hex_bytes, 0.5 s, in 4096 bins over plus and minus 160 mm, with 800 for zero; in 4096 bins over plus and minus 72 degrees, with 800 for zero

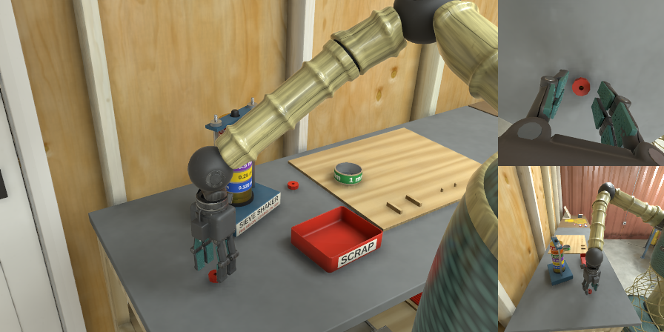R -75 674 808, 0 100 0, 79 0 -61, 50. Camera 718, 0 48 88, 100 0 0

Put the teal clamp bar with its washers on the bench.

8277E41AF8008008008D7
